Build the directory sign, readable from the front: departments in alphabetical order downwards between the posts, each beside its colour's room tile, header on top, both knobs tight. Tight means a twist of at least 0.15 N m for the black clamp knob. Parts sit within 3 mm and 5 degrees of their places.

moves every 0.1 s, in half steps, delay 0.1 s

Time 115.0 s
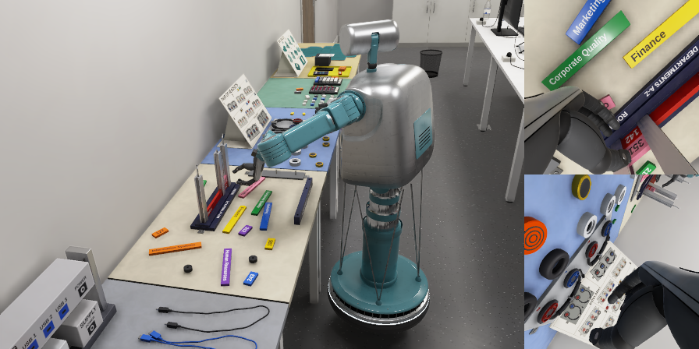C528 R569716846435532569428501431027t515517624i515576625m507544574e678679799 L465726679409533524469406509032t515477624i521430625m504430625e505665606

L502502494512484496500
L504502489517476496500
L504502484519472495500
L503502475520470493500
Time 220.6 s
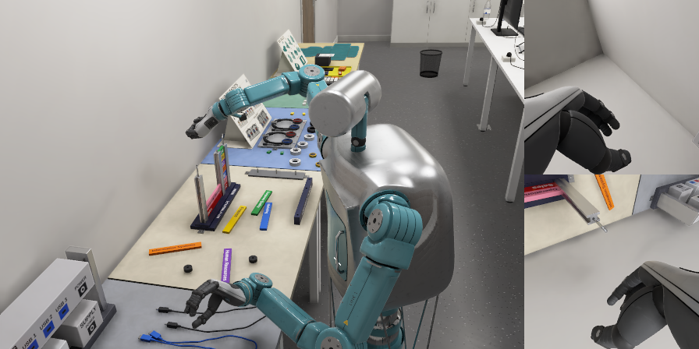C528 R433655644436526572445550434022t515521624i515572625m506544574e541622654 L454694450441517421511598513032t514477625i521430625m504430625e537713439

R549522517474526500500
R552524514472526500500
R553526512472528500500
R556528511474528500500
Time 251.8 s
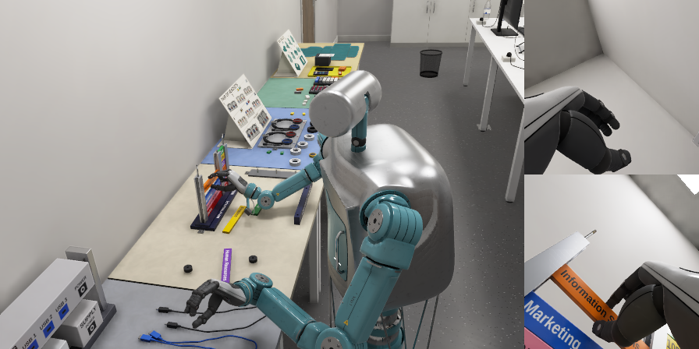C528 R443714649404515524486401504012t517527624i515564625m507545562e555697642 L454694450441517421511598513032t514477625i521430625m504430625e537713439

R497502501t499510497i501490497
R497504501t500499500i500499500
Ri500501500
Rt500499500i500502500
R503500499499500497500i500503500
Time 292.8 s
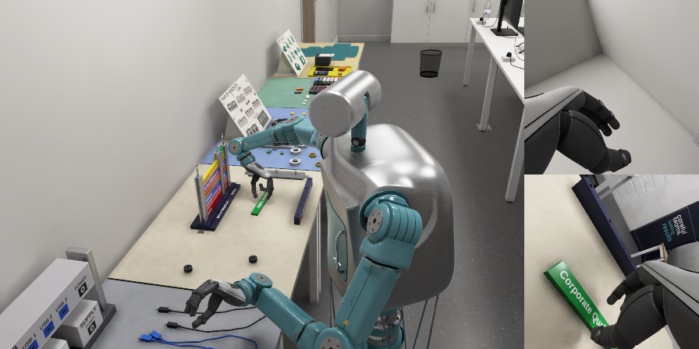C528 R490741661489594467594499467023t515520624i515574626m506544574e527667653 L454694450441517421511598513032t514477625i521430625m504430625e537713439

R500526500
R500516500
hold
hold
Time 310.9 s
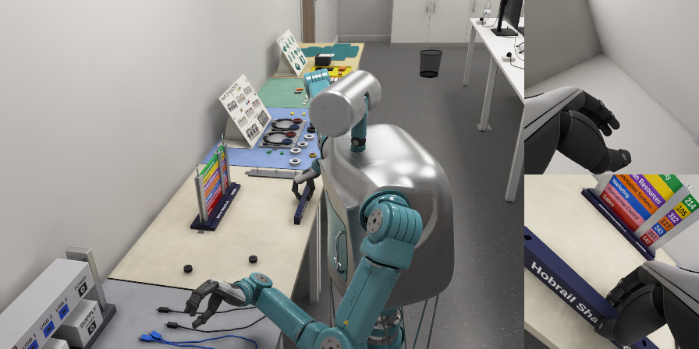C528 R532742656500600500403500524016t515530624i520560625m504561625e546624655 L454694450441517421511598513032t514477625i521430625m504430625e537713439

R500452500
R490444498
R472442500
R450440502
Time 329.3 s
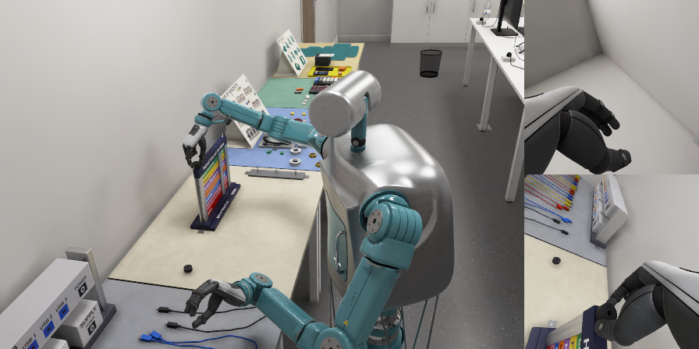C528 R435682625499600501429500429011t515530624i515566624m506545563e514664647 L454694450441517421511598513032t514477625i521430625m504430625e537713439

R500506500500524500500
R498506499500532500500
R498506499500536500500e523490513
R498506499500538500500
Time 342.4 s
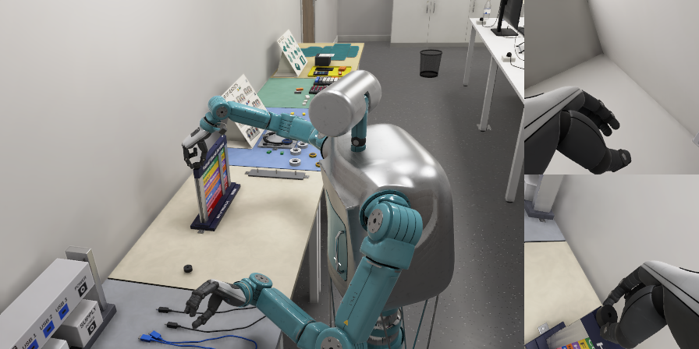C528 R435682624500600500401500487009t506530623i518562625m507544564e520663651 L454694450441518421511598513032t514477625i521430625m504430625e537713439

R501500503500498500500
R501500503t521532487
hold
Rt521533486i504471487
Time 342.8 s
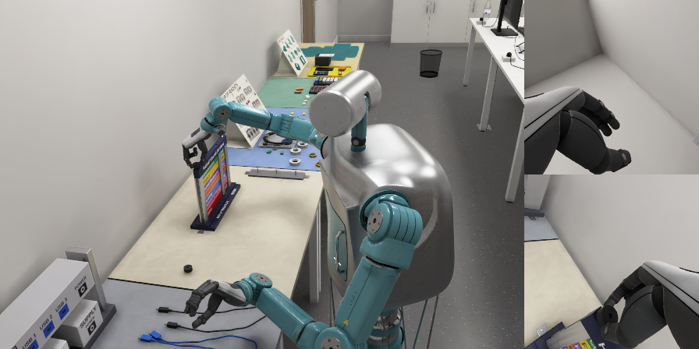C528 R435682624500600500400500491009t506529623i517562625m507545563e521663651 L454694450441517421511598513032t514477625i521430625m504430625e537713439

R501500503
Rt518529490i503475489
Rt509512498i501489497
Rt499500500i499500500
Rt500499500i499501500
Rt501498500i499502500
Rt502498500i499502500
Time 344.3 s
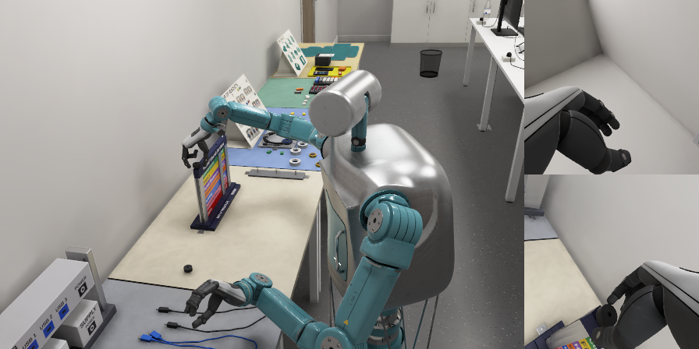C528 R435682624500600500400500491024t514520624i515574626m507543573e520663651 L454694450441517421511598513032t514477625i521430625m504430625e537713439

R500462500
R500464500
R501472498
R500484500
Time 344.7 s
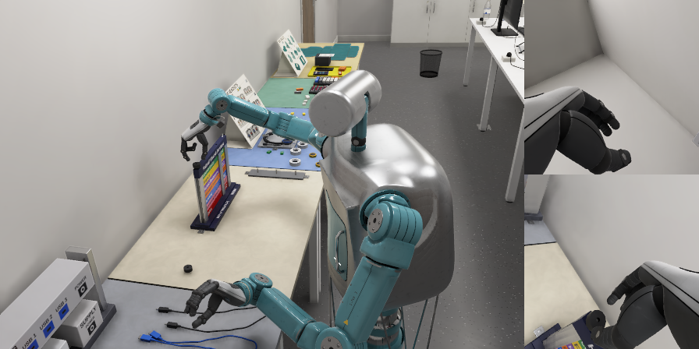C528 R435675624500600500400500491023t515520624i516573625m507544574e517662650 L454694450441517421511598513032t514477625i521430625m504430625e537713439

R500494500
hold
hold
R497502475500502500500t500497500i499503500
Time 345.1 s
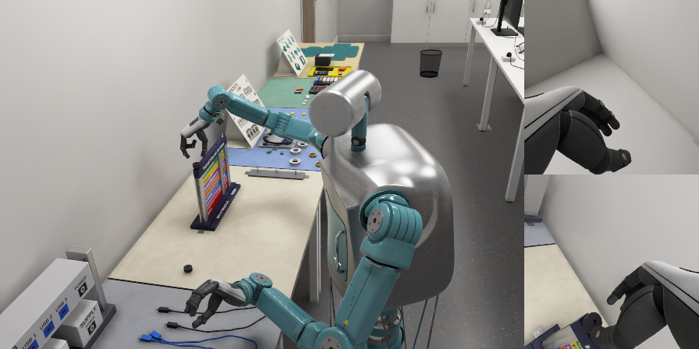C528 R435673624500600500400500491023t515520624i516573625m507544574e516661649 L454694450441517421511598513032t514477625i521430625m504430625e537713439

R493504448
R490510421500504500500
R490516406500506500500i500501500
R490524399500506500500
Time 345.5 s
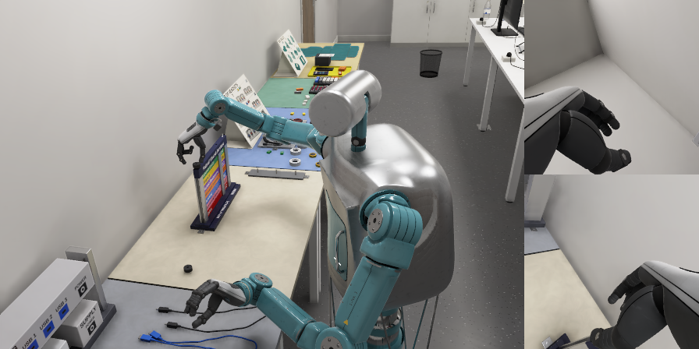C528 R433674611500600500400500494027t515518624i515576625m507544574e512664646 L454694450441517421511598513032t514477625i521430625m504430625e537713439

R490530401500506500500
R489536403500506500500
R490542406
R492550411500504500500
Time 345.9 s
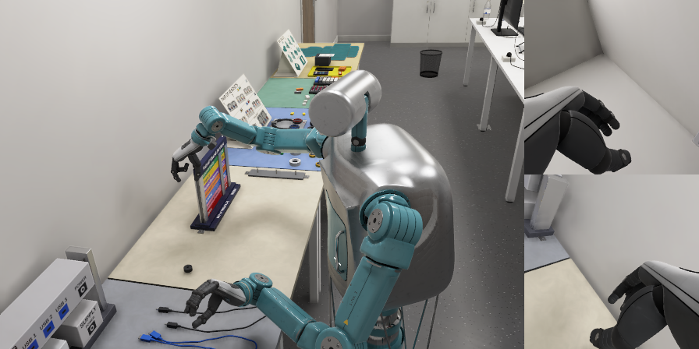C528 R431681590500600500400500498027t515517624i515576625m507544574e502669636 L454694450441517421511598513032t514477625i521430625m504430625e537713439

R493560415500506500500
R492568422
R492574428498504499500
R495580438
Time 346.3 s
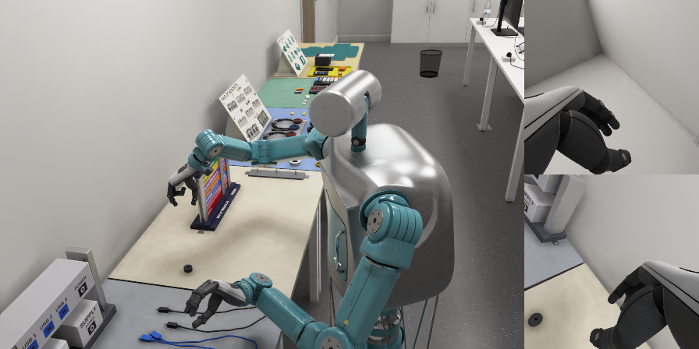C528 R429694573500600500400500501027t515517624i515576625m507544574e496676625 L454694450441518421511598513032t514477625i521430625m504430625e537713439

R495586447499504502500
R496592455e506536474
R497596464
R498600473500500500500
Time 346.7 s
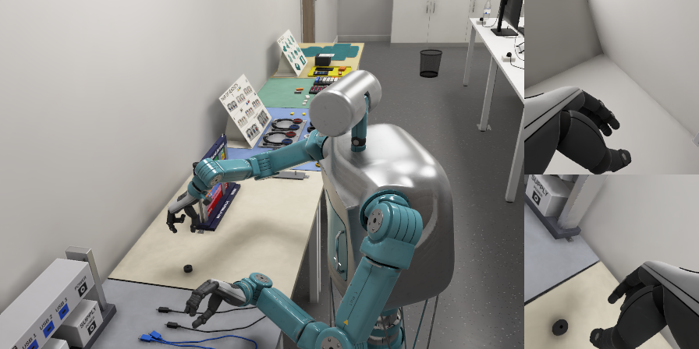C528 R428713562500600500400500504027t515517624i515576625m507544574e495685618 L454694450441518421511598513032t514477625i521430625m504430625e537713439

R498600482500502500500
R498586488
R500566496
R500536500
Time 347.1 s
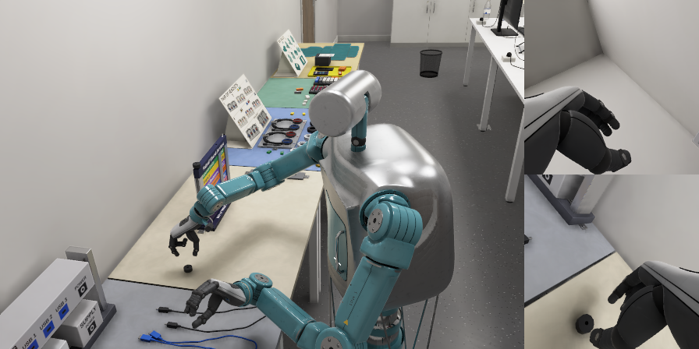C528 R428732558500600500400500505027t515517624i515576625m507544574e499693614 L454694450441518421511598513032t514477625i521430625m504430625e537713439

R500512500
hold
hold
R502510501
R502522501
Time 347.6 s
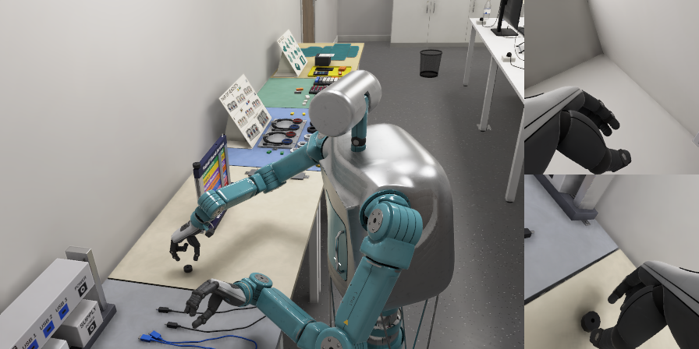C528 R428735558500600500400500505027t515517624i515576625m507544574e500695613 L454694450441517421511598513032t514477625i521430625m504430625e537713439

R500534500
R500538500
R502536501
R500528500
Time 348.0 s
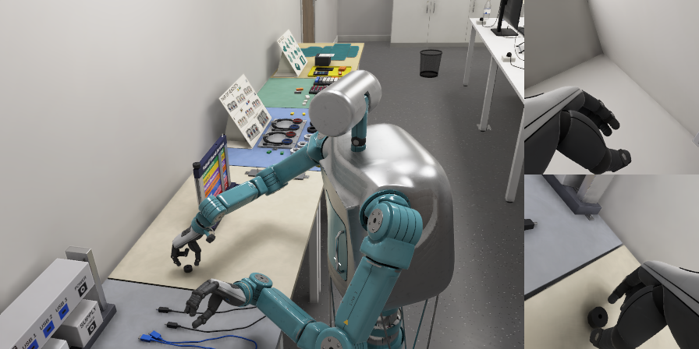C528 R428742558500600500400500505027t515517624i515576625m507544574e501697612 L454694450441517421511598513032t514477625i521430625m504430625e537713439

R499516502
hold
hold
hold
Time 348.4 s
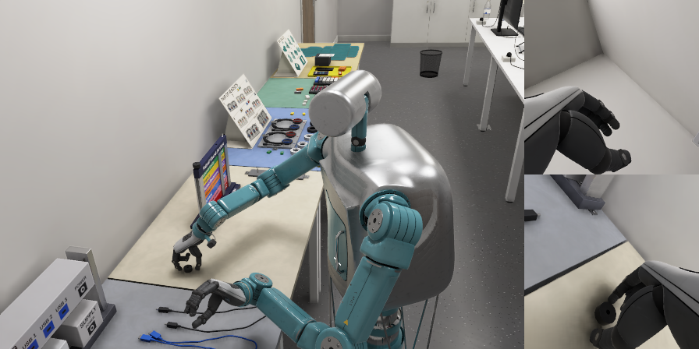C528 R428745558500600500400500505027t515517624i515576625m507544574e502698612 L454694450441517421511598513032t514477625i521430625m504430625e537713439

Rt500503500i500498500
Rt500505500i500496500
Ri500496500
Rt500504500i500496500
Rt500503500i500496500
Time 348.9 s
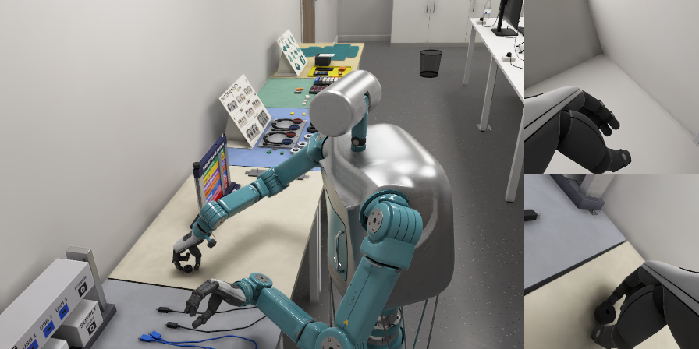C528 R428745559500600500400500505021t515522624i515572625m507544574e502698612 L454694450441517421511598513032t514477625i521430625m504430625e537713439

Rt500503500i500496500
Rt500503500i500496500
Rt500503500i500496500
Rt500504500i500496500
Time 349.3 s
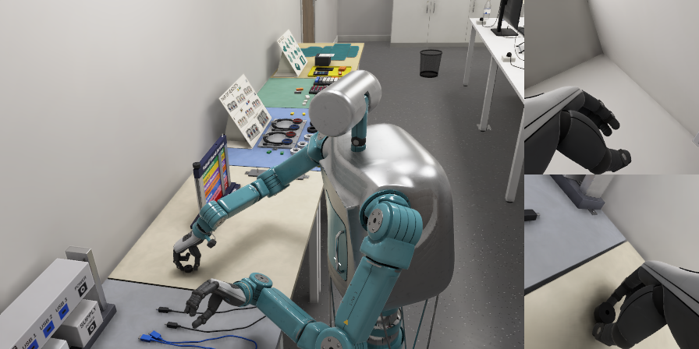C528 R428745559500600500400500505016t515525624i515568625m507544574e502698612 L454694450441517421511598513032t514477625i521430625m504430625e537713439

Ri500496500
hold
Rt501510497i502490497m500500498
Rt502517495i503483494m500500497
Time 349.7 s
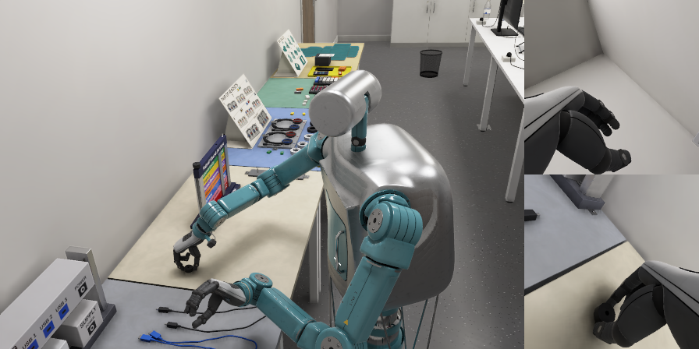C528 R428745559500600500400500505013t515526624i515566626m507544574e502698612 L454694450441517421511598513032t514477625i521430625m504430625e537713439

Rt502518494i503483494m500500497
R500498500t502519494i502482494m500500497
R500486500m500500497e493490506
R500470500m500500497
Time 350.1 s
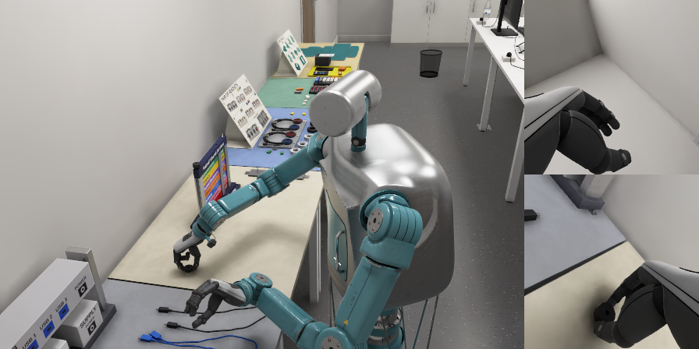C528 R428745559500600500400500505011t515528624i515564625m507544570e502698612 L454694450441517421511598513032t514477625i521430625m504430625e537713439

R500456500m500500497
R500442500
R507422503500502494500m500500497
R515402510500508489500
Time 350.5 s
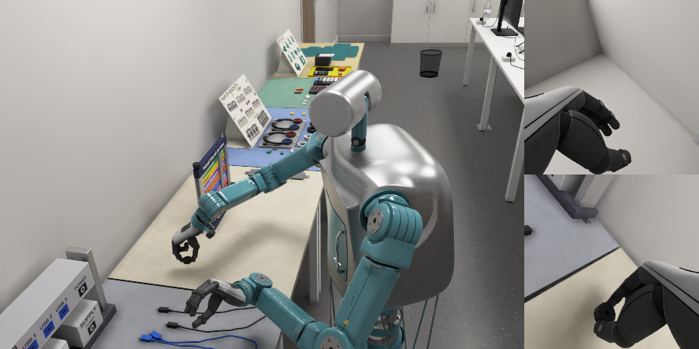C528 R429735559500600500400500505011t515528624i515564625m507544566e500695614 L454694450441517421511598513032t514477625i521430625m504430625e537713439

R520394514499510487500t502518495m500500497
R521392517499510487500e474456507
R522392521499510487500e472452506
R524394527499512487500e474450507
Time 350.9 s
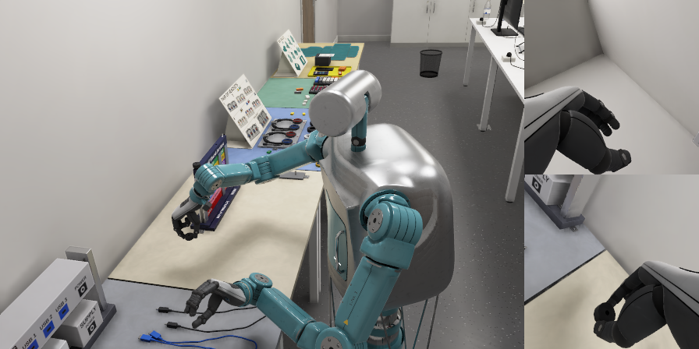C528 R433712562509600499401509512011t515528624i515564625m507544563e495687615 L454694450441517421511598513032t514477625i521430625m504430625e537713439

R524396531499512487500e474434518
R524396533499510487500e477414530
R526396538499510487500e484404535
R526398543498512488500e495404539
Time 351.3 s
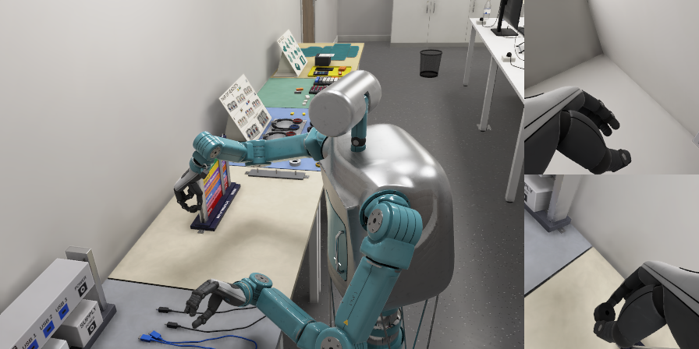C528 R439690568518598497404518519011t515528624i515564625m507544563e490673619 L454694450441517421511598513032t514477625i521430625m504430625e537713439

R526402549498512488500e503412536
R526406553498512488500e513414537
R527410558498510488500e521412539
R526412564499510491500e531410540
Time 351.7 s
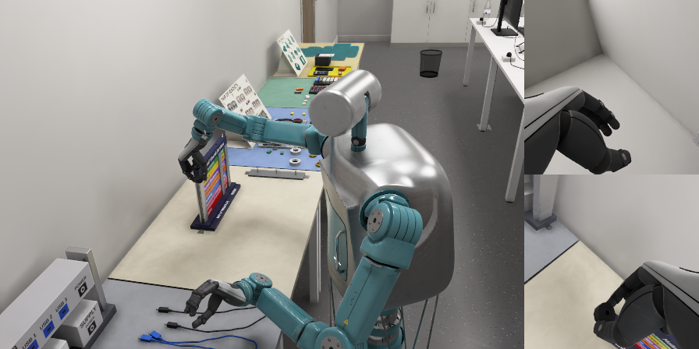C528 R445669579525597493407526527011t515528624i515564625m507544563e491654627 L454694450441517421511598513032t514477625i521430625m504430625e537712439

R526416570499512491500e541418542
R526420575498512493500e547422540
R527426579498510493500e554432537
R525430585498510495500e558436534
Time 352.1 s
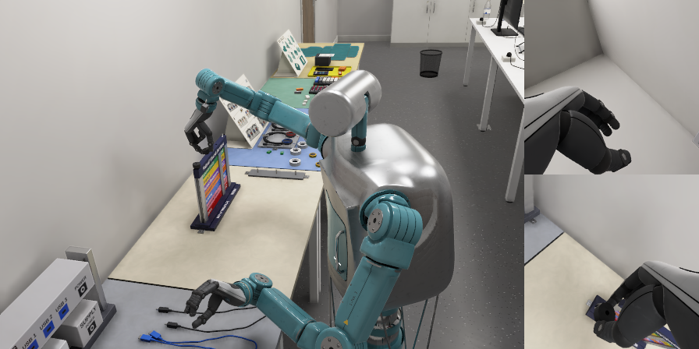C528 R450652594530595490412531534011t515528624i515564625m507544563e499636636 L454694450441517421511598513032t514477625i521430625m504430625e537713439

R525438589500510496500e557446529
R523444595501508498500e556458526
R521450599500508500500e553466523
R520458602500508500500e550472520
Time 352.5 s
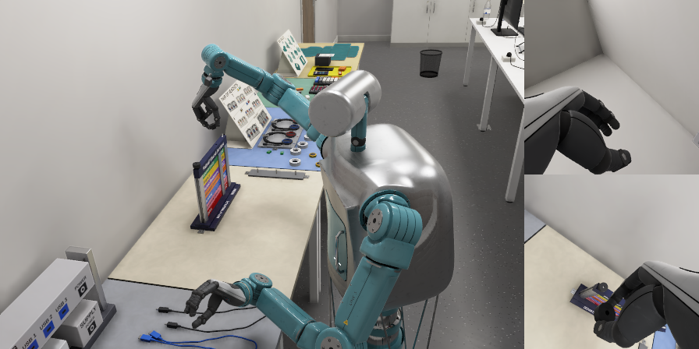C528 R456639613532594487415534540011t515528624i515564625m507544563e511625643 L454694450441517421511598513032t514477625i521430625m504430625e537713439

R518468606502506501500e540486518
R516474607503506503500e534496518
R513486608503504503500e528504515
R511494610502502505500e522512515
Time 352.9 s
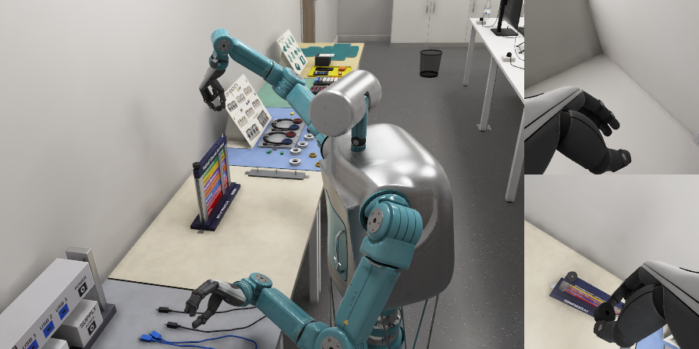C528 R459632636530594486417533544011t515528624i515564625m507544563e521622647 L454694450441517421511598513032t514477625i521430625m504430625e537713439

R508504611504502506500e520514514
R506512610505500509500
R505522607505498510500
R499532605506496511500
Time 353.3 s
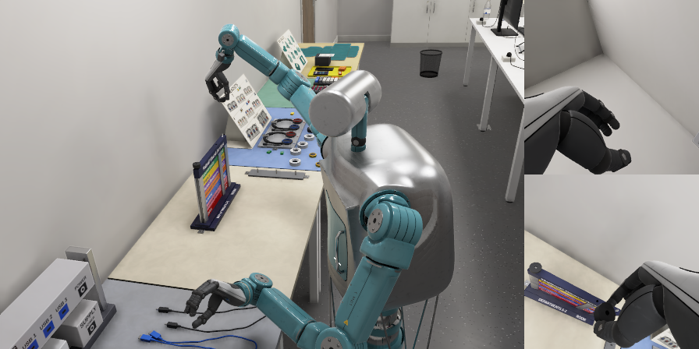C528 R461634660525596487415528545011t515528624i515564625m507544563e525624650 L454694450441517422511598513032t514477625i521430625m504430625e537713439

R495546601508494512500
R493556594507492514500
R490568584507488516500
R486578574507486516500
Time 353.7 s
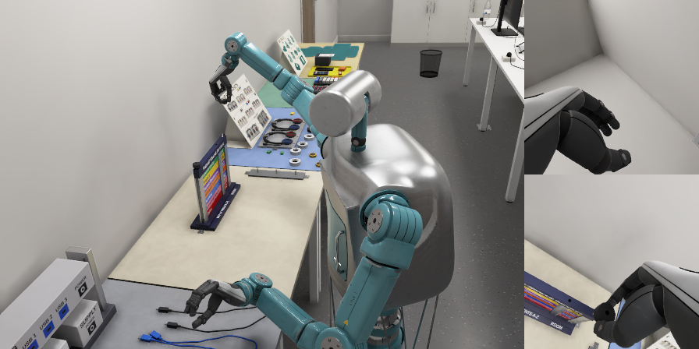C528 R459644681517598492411518541011t515528624i515564625m507544563e528631653 L454694450441517421511598513032t514477625i521430625m504430625e537713439

R482590557507484516500
R478596541508482518500
R478596524506482517500
R479590509505484515500
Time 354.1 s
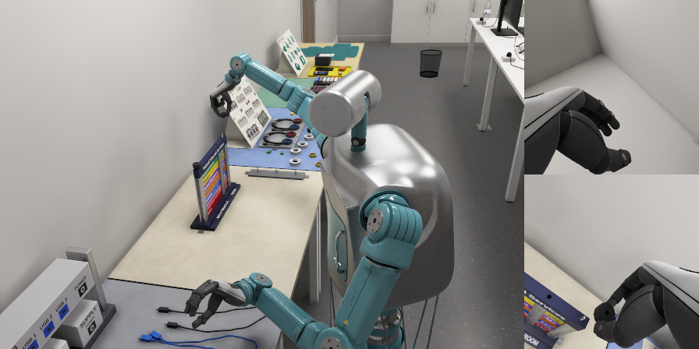C528 R455664692505600498405506531011t515528624i515564625m507544563e532641656 L454694450441517421511598513032t514477625i521430625m504430625e537713439

R487566501503490510500
R496538499
R501516498
hold
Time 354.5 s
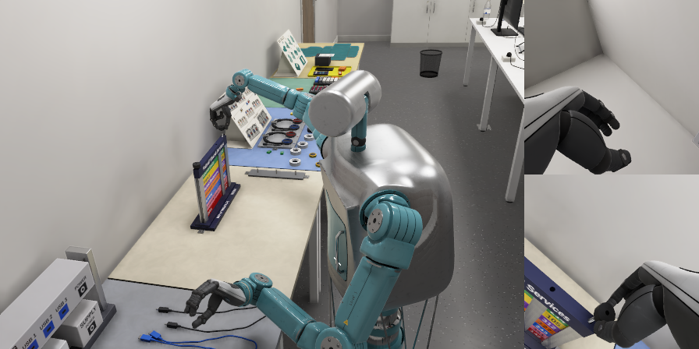C528 R453676693500600500403500525011t515528624i515564625m507544563e537647658 L454694450441517421511598513032t514477625i521430625m504430625e537713439

hold
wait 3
R499498497
hold
hold
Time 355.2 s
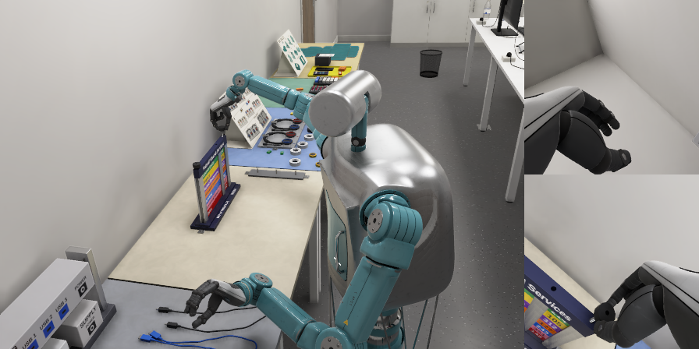C528 R453676693500600500403500525011t515528624i515564625m507544563e538648658 L454694450441517421511598513032t514477625i521430625m504430625e537713439

hold
R497504501
R497508501
R500510500
R500510500499500502500
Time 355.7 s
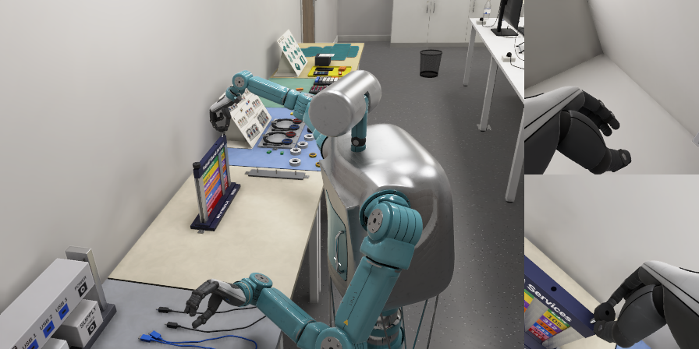C528 R452677693500600500403500525011t515528624i515564625m507544563e537648658 L454694450441517421511598513032t514477625i521430625m504430625e537713439

R500510500
R499508502
R499508502
R500506500
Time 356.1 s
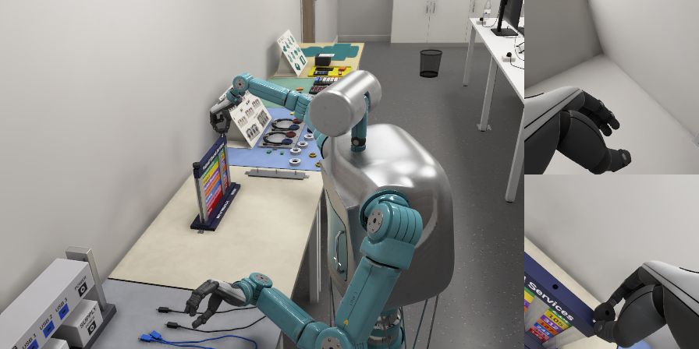C528 R452679693499600500403499525011t515528624i515564625m507544563e538648658 L454694450441517421511598513032t514477625i521430625m504430625e537713439

R500506500
R500506500
R500508500
R500506500
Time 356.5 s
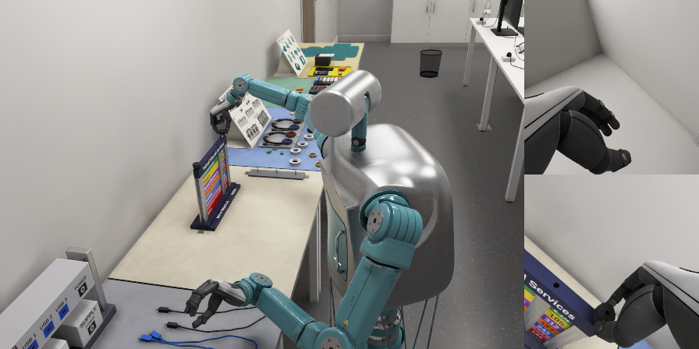C528 R452680693499600500403499525011t515528624i515564625m507544563e538649658 L454694450441517421511598513032t514477625i521430625m504430625e537713439

hold
hold
hold
R500504500
R500508500497502501500
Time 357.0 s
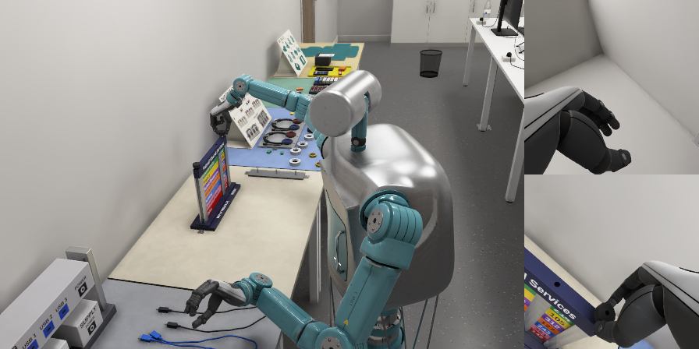C528 R452681693499600500403499525011t515528624i515564625m507544563e539649658 L454694450441517421511598513032t514477625i521430625m504430625e537713439

R500508500497504501500
R500506500500508500500
R500506500500516500500
R499506502500526500500
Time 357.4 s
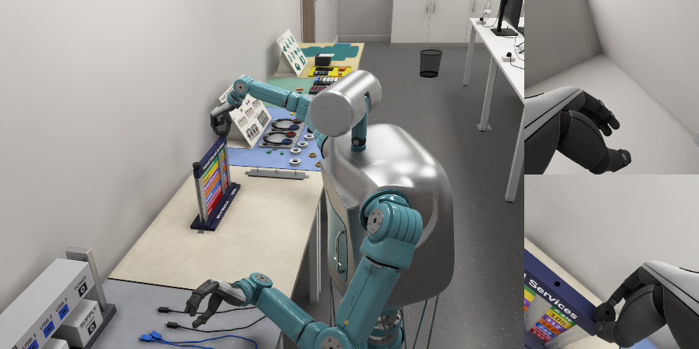C528 R452682693499600499404499528011t514528624i515564625m507544563e539649658 L454694450441517421511598513032t514477625i521430625m504430625e537713439

R499506502500532500500
R499506502500536500500
R499506502500538500500
R499506502501536498500
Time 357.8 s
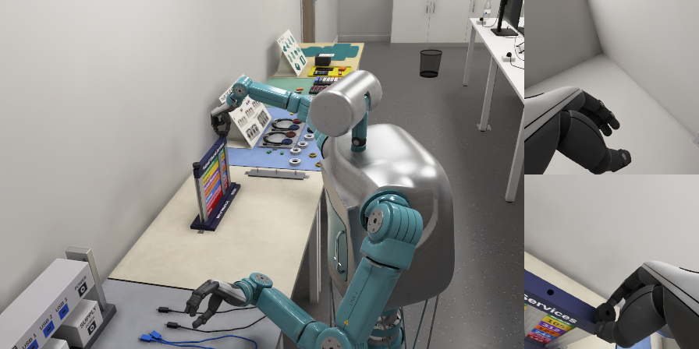C528 R452682693498600499412499548011t514528624i515564625m507544563e540650659 L454694450441517421511598513032t514477625i521430625m504430625e537713439

R499506502501524498500
hold
hold
hold
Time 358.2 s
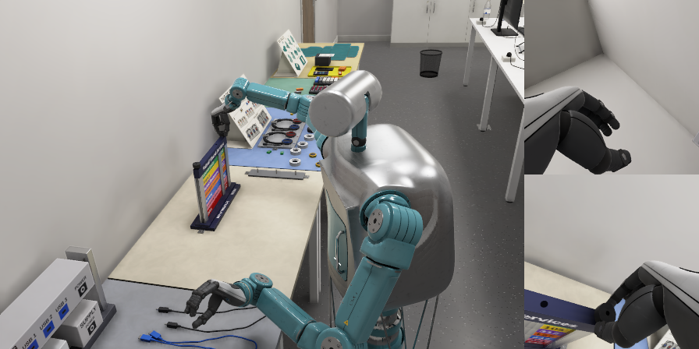C528 R452682693499600499422499562011t514527624i515564625m507544563e540650659 L454694450441517421511598513032t514477625i521430625m504430625e537713439

R499502502
hold
hold
hold
R500500500
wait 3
Rt502514497i502488497m500501500
Rt501504499i501496499m500501500
Rt500499500i500501500m500499500
R499502502t500499500i500501500m500499500
Rt500498500i500501500
Rt500498500i500502500
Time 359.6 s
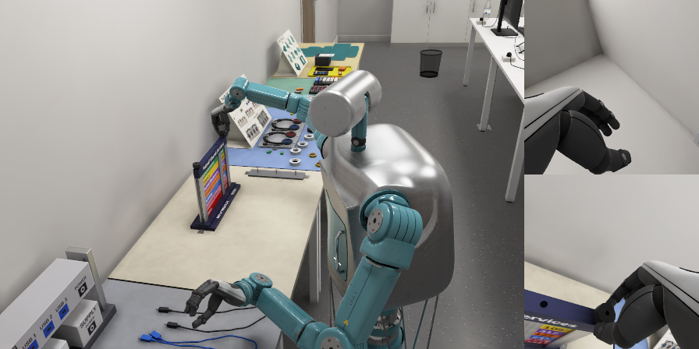C528 R452682693499600500422499562014t514525624i515566625m507544563e540650659 L454694450441517421511598513032t514477625i521430625m504430625e537713439

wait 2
R501500498
R503498488i500501500m500500502
R510496487t501500500m500500506
R529498507500496500500i500501500
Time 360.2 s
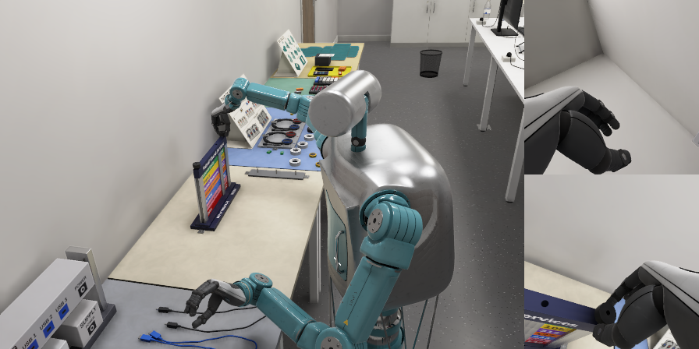C528 R452682692499600500422499562017t514524624i515568625m507544563e540650659 L454694450441517421511598513032t514477625i521430625m504430625e537713439

R538498528500492500500m500500505
R507500537498490499500
R461500523500490500500
R437500479501490498500m499500502
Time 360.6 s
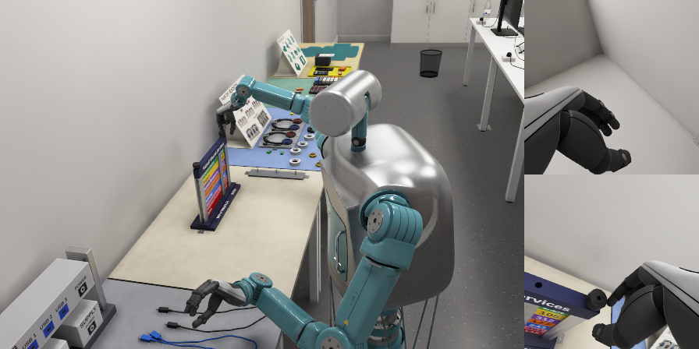C528 R457681697499600499419499559018t515524624i515570625m507544570e543651659 L454694450441517421511598513032t514477625i521430625m504430625e537713439

R448500445500490500500m499500502
R491498441499490502500m500500502
R533500470502492501500t507509500m500500502
R560502523500492500500t502503500i500501500m500500502
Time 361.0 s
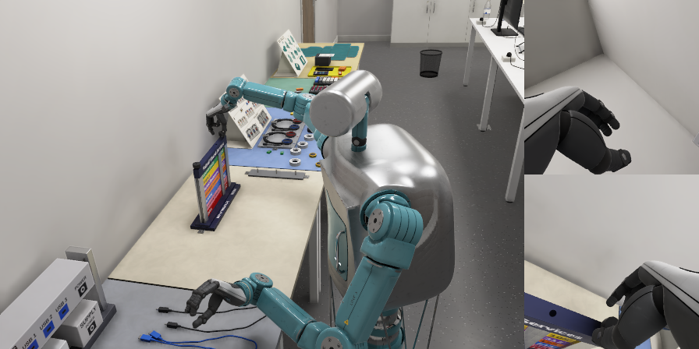C528 R448681689499600499415500552020t514521624i515570625m506543572e538648658 L454694450441517421511598513032t514477625i521430625m504430625e537713439

R550500558500490500500
R505504558499492497500t499499500i500495499
R462500526500492500500i500494499
R442500473500490500500i500498500
